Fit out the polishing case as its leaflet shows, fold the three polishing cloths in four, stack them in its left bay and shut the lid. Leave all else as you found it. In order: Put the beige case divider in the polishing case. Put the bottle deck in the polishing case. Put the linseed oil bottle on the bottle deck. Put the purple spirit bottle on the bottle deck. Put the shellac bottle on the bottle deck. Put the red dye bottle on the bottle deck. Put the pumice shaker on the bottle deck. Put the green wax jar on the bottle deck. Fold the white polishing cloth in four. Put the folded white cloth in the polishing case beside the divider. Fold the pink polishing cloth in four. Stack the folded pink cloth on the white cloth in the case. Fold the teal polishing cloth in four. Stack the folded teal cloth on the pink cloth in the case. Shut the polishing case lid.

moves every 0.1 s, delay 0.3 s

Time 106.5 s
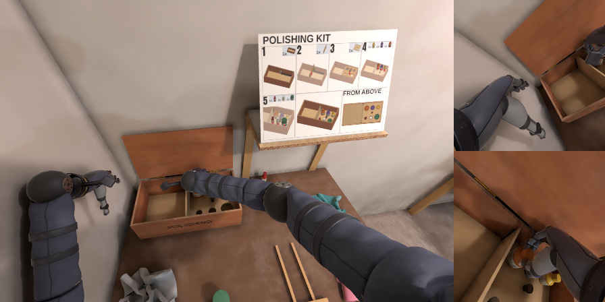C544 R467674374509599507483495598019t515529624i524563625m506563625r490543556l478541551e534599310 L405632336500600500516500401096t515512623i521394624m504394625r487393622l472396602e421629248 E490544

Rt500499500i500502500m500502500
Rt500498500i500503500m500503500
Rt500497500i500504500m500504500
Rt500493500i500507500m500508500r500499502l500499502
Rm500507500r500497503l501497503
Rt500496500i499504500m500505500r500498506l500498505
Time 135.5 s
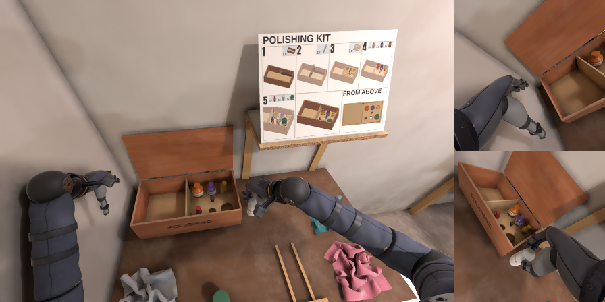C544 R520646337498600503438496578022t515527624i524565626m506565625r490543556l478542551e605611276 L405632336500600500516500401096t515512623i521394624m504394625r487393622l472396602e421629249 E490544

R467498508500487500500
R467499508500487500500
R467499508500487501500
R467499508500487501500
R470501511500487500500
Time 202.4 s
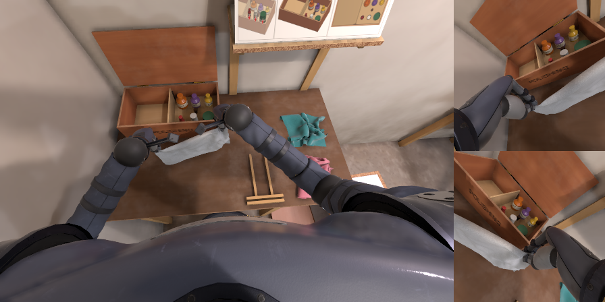C566 R495651344500600500464500593000t515539625i524548625m507550626r490543556l478542551e568623276 L437651322500600500536500407000t513459624i524454624m506451625r490457556l478458551e405620231 E494566

hold
hold
hold
hold
hold
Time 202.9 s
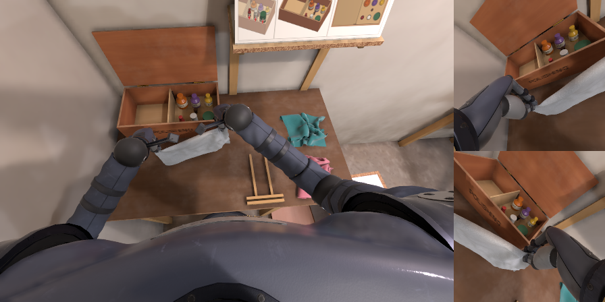C566 R495651344500600500464500593000t515539625i524548625m507550626r490543556l478542551e568623276 L437651322500600500536500407000t513459624i524454624m506451625r490457556l478458551e405620231 E494566

hold
hold
hold
R500504499 L500504499
R501509498500499500500 L501509497
R501514497 L502515495500499500500
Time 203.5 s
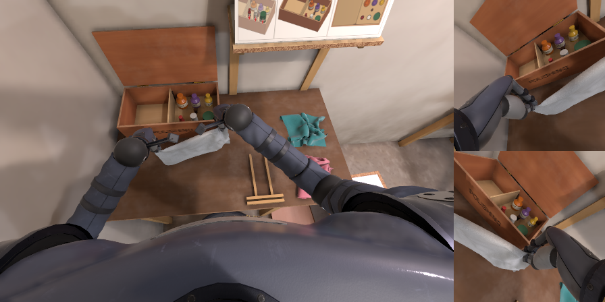C566 R495651344500600500464500593000t515539625i524548625m507550626r490543556l478542551e568623276 L437651322500600500536500407000t513459624i524454624m506451625r490457556l478458551e405620231 E494566

R502517495501499500500 L503518493
R503518492 L504518490501499501500
R503517488501499501500 L504517486502499501500
R504515485502499501500 L505514484503499501500
R505513483502499501500 L505512482e501497481
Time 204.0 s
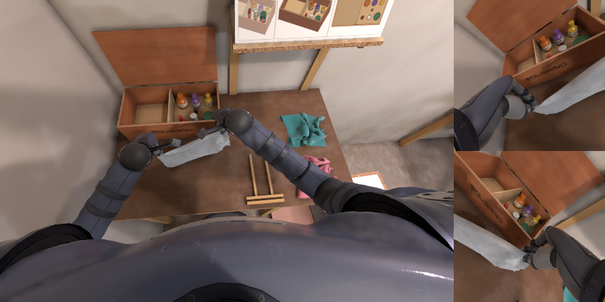C566 R496657342500600500463500593000t515539625i524548625m507550626r490543556l478542551e570624272 L438657319500600500537500407000t513459624i524454624m506451625r490457556l478458551e407620226 E494566

R505511483502499501500 L506511481502499501500e500496482
R505511484503499501500 L506511482502499501500e502496481
R505512484 L506511482502499501500e504497481
R505513483502499501500 L505512482502499501500
R504513483502499501500 L505513483502500501500
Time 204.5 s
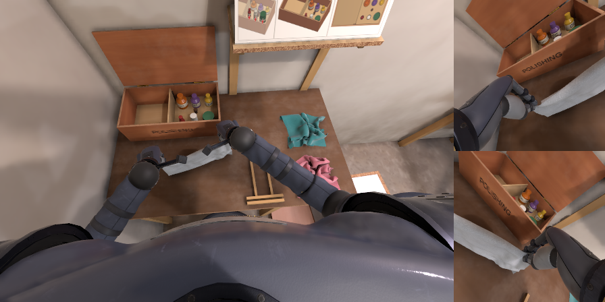C566 R498664334498600504461496592000t515539625i524548625m507550626r490543556l478542551e575625264 L441665310498600504539504408000t513459624i524454624m506451625r490457556l478458551e408619216 E494566

R505513484502499501500 L505513483502500501500
R505513485 L505514483502499501500
R505513485502500501500 L506514483502499501500
R505514485502500501500 L506513483502500501500
R505514484502499501500 L506513483502500501500
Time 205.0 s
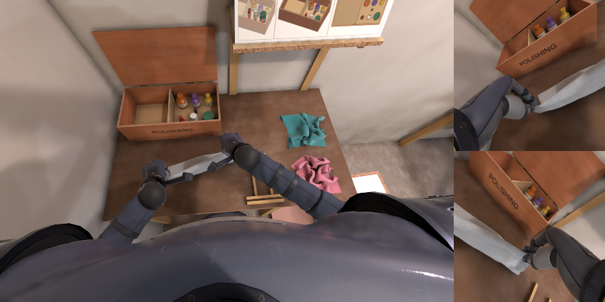C566 R500671326497600507460492591000t515539625i524548625m507550626r490543556l478542551e580625255 L444671301497600507540508409000t513459624i524454624m506451625r490457556l478458551e411617206 E494566

R505513484502499501500 L505514483502499501500
R505513484e508497487 L505513484502499501500
R505513485502500501500 L506513483502499501500
R505513485502499501500 L506513483
R505514484502499501500 L506514483502500501500
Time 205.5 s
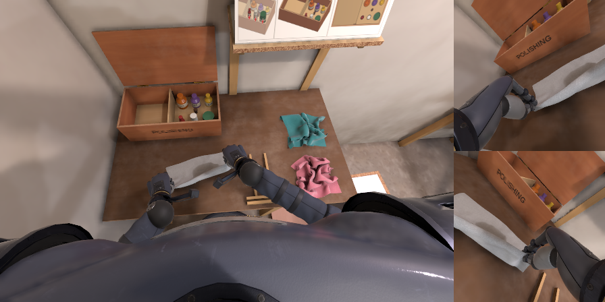C566 R503678317495599511459488591000t515539625i524548625m507550626r490543556l478542551e584624246 L446679292495599511541512409000t513459624i524454624m506451625r490457556l478458551e415614198 E494566

R505513484 L505513484e504496491
R504512486502500500500 L504512486502499500500e503497493
R504510489502500501500 L503510488502499500500
R503507492 L504507490
R502505494 L503505493
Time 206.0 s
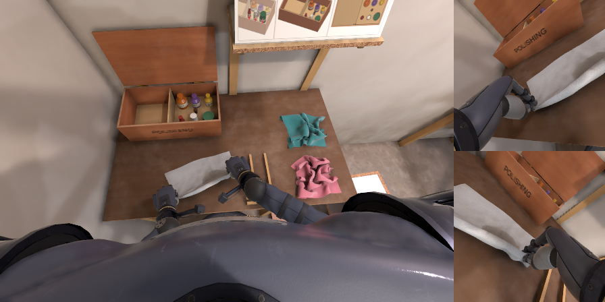C566 R505686309493599514458485590000t514539625i524548625m507550626r490543556l478542551e585623238 L449686284493599514541516410000t513459624i524454624m506451625r490457556l478458551e418613193 E494566

R501503497 L501503497500500501500
hold
hold
hold
hold
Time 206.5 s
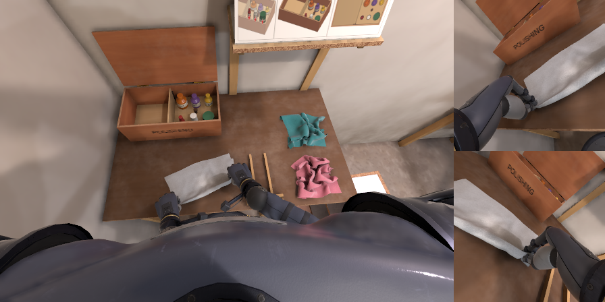C566 R506689306492599515459483589000t514539625i524548625m507550626r490543556l478542551e586623235 L451688280493599516541517411000t513459624i524454624m506451625r490457556l478458551e419612191 E494566

Rt507543474i493481490m497478486r500500501l500500501 Lt508460476i493517490m497519487r500500501l500500501
Rt503522489i497496497m499494494r500498503l500500503 Lt504480490i498502498m499504495r500501504
Rt501495498i501515501m500512498r500499505l501498506 Lt502507499i501483502m501485501r500502508l501501504
Rt501485499i501518500m500518499r500498505l501498507 Lt502517501i501481502m500481500r500501505l501502505
Rt501481500i500520499m500518500l500499503 Lt502521501i500479500m500481500
Rt500487501i499510500m500510501r500500502l500500502 Lt500513501i499489499m500490500r500500502
